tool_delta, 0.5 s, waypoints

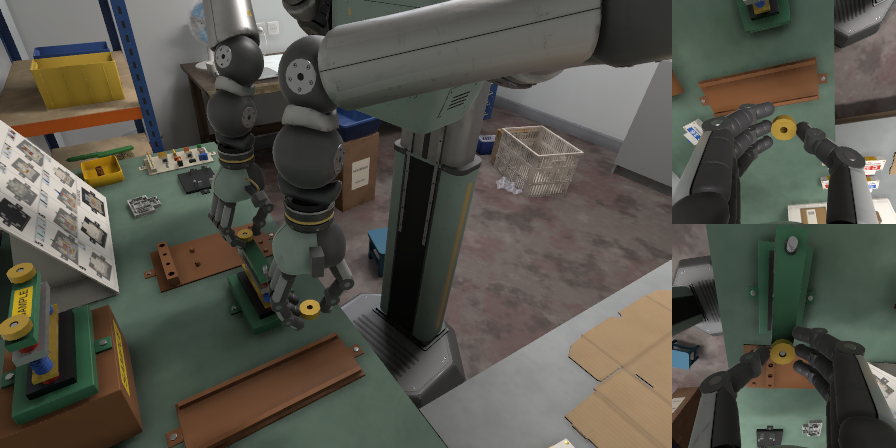R -174 461 619, -4 100 -3, -78 -5 -62, 28, tips 0 -25 145, 23 19 146, 0 20 147, -23 18 147. L -35 422 394, -3 100 -1, 97 3 24, 26, tips 0 22 145, 23 -20 147, 0 -21 147, -23 -20 147. Base. Camera 600, 0 58 81, 100 0 0

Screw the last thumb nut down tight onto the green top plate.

R500499501500498551480t500529488i500489496m500483493r500489496 L500500500500500500496t500499499i500501500m500502499r500500500 B500500500
